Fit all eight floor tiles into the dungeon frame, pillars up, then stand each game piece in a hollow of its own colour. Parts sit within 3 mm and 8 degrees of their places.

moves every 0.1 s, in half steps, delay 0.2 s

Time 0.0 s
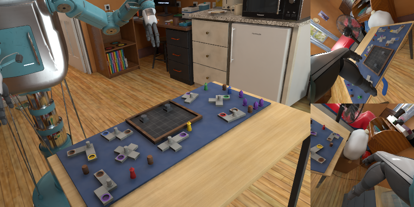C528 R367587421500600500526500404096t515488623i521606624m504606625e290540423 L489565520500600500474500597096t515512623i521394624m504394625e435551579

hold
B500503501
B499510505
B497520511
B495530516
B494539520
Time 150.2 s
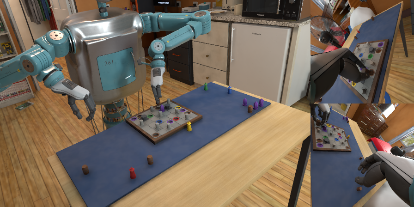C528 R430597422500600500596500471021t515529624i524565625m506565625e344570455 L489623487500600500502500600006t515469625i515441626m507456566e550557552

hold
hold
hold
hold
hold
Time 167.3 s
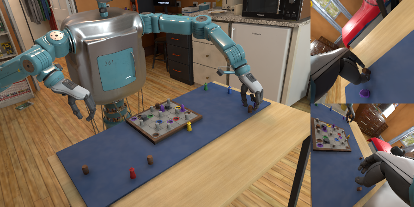C528 R430597422500600500596500471021t515529624i524565625m506565625e344570455 L586630467500600500441500581016t515475624i515432626m506456574e551563554

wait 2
Lt501495500i500506500
hold
Lt500495500i500506500
Lt500496500i500506500
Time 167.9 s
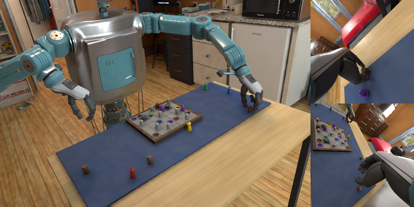C528 R430597422500600500596500471021t515529624i524565625m506565625e344570455 L586631467500600500441500581014t515474624i515433626m506456574e551564554

Lt500497500i501506500
Lt500501500i500502499
Lt500496499i500505498m500500499
Lt501494498i501506498m501500497
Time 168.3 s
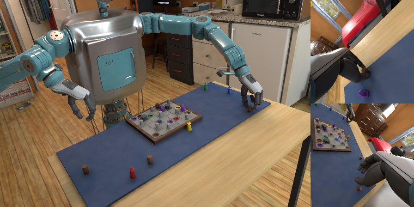C528 R430597422500600500596500471021t515529624i524565625m506565625e344570455 L586631467500600500441500581007t515470625i516439626m506457574e551564554

L500498500t501492498
L500492500m500500497
L493478499500504500500m500500497e503482505
L484460500500508500500t500494499m500500497e507470513
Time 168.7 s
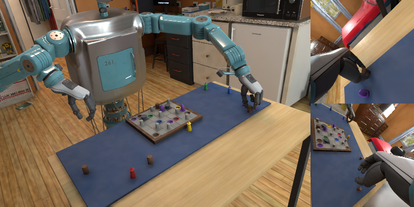C528 R430597422500600500596500471021t515529624i524565625m506565625e344570455 L586631467500600500441500581006t515469624i516440626m507456572e551564554

L463444502500518500500
L434438504500532500500i500506498m500500497
L407446506500544500500
L387462508500552500500
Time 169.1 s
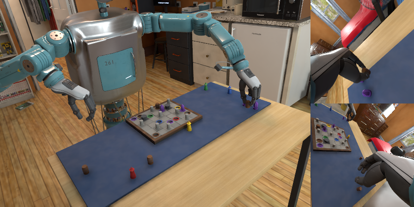C528 R430597422500600500596500471021t515529624i524565625m506565625e344570455 L582623467500600500447500584006t515469624i516440626m507456569e553559557

L377480508502556501500t501494498m500500498e507488523
L375492507502558501500e503492510
L375500507502558501500
L374506508500558503500
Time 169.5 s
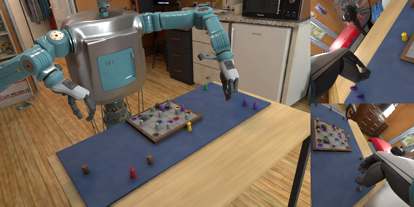C528 R430597422500600500596500471021t515529624i524565625m506565625e344570455 L559614468501600500479501598006t515469624i516440626m507456566e555554564

L380516508500556503500
L394528506502550501500
L418540504502538501500e491518475
L448544502499526502500e494518482
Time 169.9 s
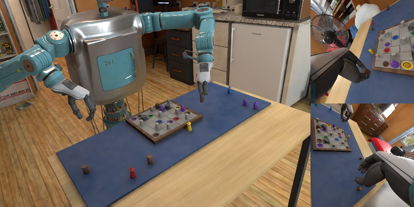C528 R430597422500600500596500471021t515529624i524565625m506565625e344570455 L534615470501600500521500598006t515469624i516440625m507456565e555555563

L473538502499514502500
L490524500
L497512500
hold
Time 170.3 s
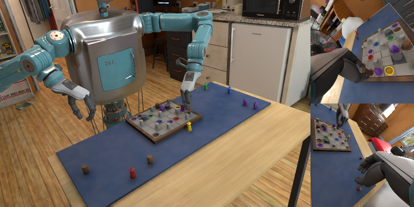C528 R430597422500600500596500471021t515529624i524565625m506565625e344570455 L521624470500600499541500591006t515469624i516440625m507456565e554559559

hold
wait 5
L501500498
L500502497
L498506496
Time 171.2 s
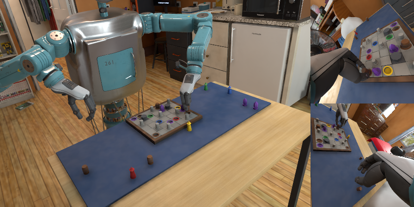C528 R430597422500600500596500471021t515529624i524565625m506565625e344570455 L521625471500600499541501591006t515469624i516440625m507456565e554560558

L500510497
L498512499
L500512500
L500510500
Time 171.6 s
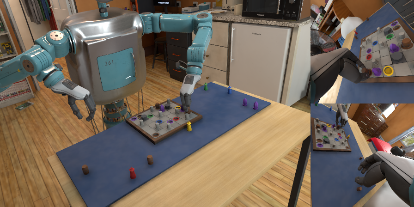C528 R430597422500600500596500471021t515529624i524565625m506565625e344570455 L521626470500600499541501591006t515469624i516440625m507456565e553561558

hold
hold
hold
hold
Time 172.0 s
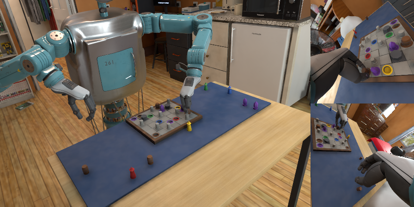C528 R430597422500600500596500471021t515529624i524565625m506565625e344570455 L521628470500600499541501591006t515469624i516440625m507456565e553562558

hold
Rt500499501i500501501
Rt500493502i499508503m499495497
Rt500480502i498522503m499483482
Rt500468500i494531500m499480466
Rt501470498i496531496m499487460
Rt500477496i496520495m501496469
Ri496509497m501498486
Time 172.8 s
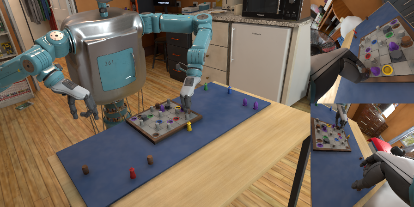C528 R430597422500600500596500471049t515505626i520592628m505545599e344570455 L521628470500600499541501591006t515469624i516440625m507456565e553562558

Rm501499494
Rm500500497
hold
Rt500509502i499497501 Lt501496499i500504499
